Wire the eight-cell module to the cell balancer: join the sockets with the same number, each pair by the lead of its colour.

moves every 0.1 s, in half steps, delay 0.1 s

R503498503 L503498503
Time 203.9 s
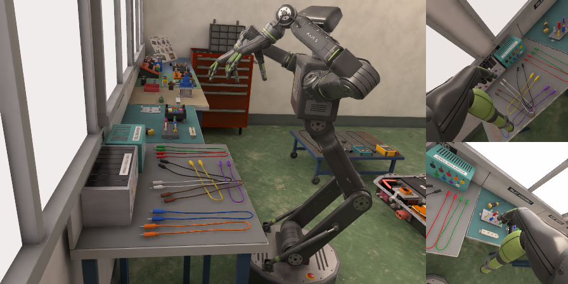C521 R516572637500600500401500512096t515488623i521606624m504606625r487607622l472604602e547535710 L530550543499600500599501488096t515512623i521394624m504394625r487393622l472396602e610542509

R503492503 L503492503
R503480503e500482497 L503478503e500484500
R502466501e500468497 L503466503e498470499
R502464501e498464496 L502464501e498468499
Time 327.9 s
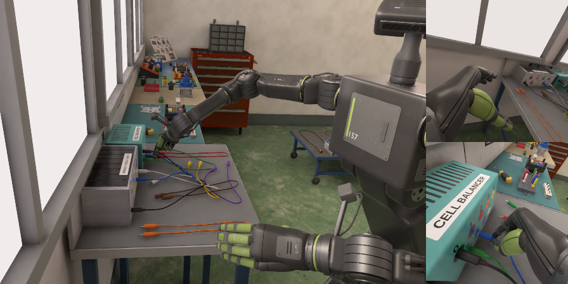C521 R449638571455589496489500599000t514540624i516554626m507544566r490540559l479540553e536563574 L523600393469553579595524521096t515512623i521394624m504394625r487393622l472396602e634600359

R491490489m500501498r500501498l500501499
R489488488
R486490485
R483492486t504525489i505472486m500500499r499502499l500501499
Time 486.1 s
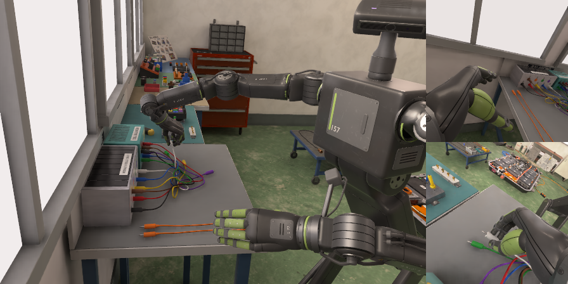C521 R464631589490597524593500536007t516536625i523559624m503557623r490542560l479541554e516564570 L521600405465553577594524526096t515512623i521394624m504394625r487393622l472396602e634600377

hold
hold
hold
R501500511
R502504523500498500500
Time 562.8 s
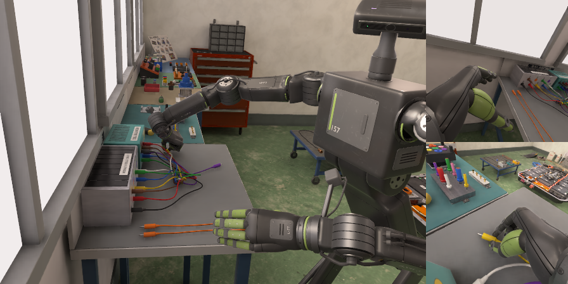C521 R459643600473589536579500561001t516534625i516557625m506544572r491540564l479539558e519570575 L520600405465553577594524526096t515512623i521394624m504394625r487393622l472396602e634600377

R508468494500470500500t501508497i501492497m500500497r500500497
R508472494500464500500m500500497l500500498
R508476494500462500500t502508497m500500497r499500497l500500498
R505478494500462500500m500500497l500500498
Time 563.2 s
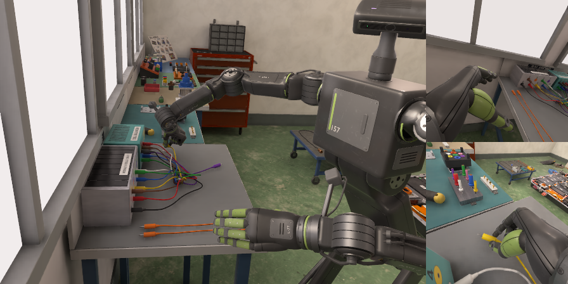C521 R460637599466589530565500576001t515534624i516557625m506544569r491540561l479540555e524563585 L521600405465553577594524526096t515512623i521394624m504394625r487393622l472396602e634600377

R505478494500462500500m500500497r500501497l500501498
R502478494500462500500t501509498m500500497r500501498l500501498
R498478496499462502500i501493498m500500497r500501498
R494480495499462502500m500501498r500501499l500501499
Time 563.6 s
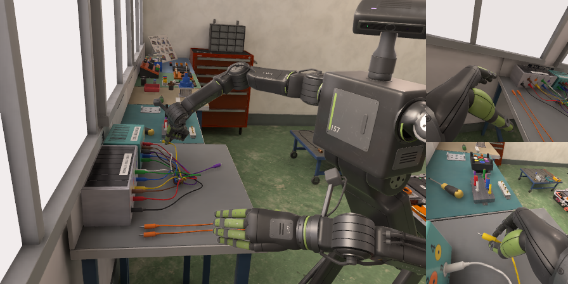C521 R460633598459589519541500591002t516534624i516557625m506544565r490541558l479540552e531559595 L521600405465553577594524526096t515512623i521394624m504394625r487393622l472396602e634600377

R491480495500462500500
R488480495500462500500
R483480496500464500500i501492497r499501499
R475480495500466500500
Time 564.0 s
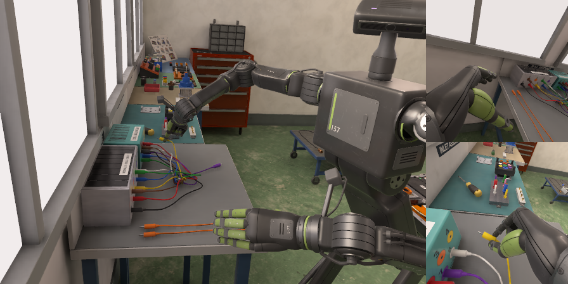C521 R458629596455589506514500599002t517534625i516557626m506545563r490542557l478541551e537558601 L521600405465553577594524526096t515512623i521394624m504394625r487393622l472396602e634600377

R468482494499468502500
R464488493499480502500
R467492493e479494482
R480496493e482494484
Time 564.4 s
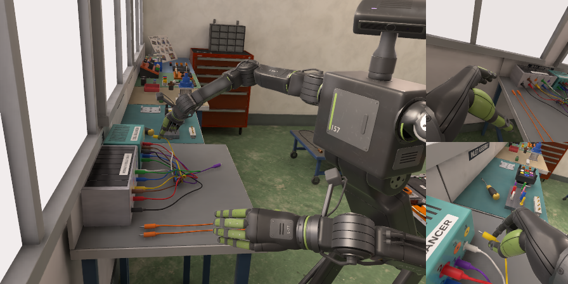C521 R451626595455589496492501600002t517534625i516557625m506545563r490542556l478541551e539558603 L521600405465553577594524526096t515512623i521394624m504394625r487393622l472396602e634600377

R496498499502500501500e492498493
Re498500499
hold
R503496500
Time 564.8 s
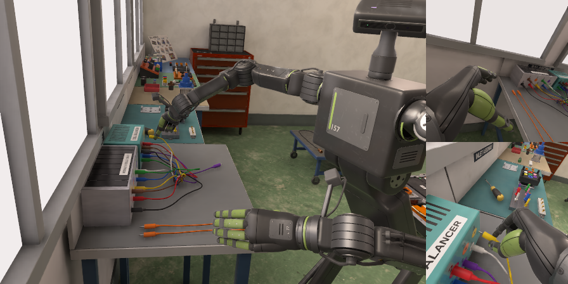C521 R448626594455589496492500600002t517534625i516557625m506545563r490542556l478541551e536557601 L520600405465553577594524526096t515512623i521394624m504394625r487393622l472396602e634600377

hold
R498496499500496497500
R497496500500490494500
R496496499501484493500
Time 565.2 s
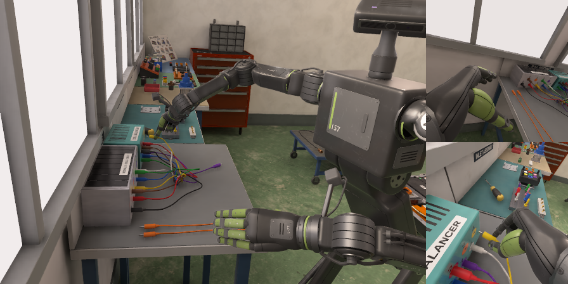C521 R448626594455589496491500600002t517534625i516557625m506545563r490542556l478541551e536557601 L521600405465553577594524526096t515512623i521394624m504394625r487393622l472396602e634600377

R496496499502482491500
R493496499502486494500
R490496499500494497500
R491498498
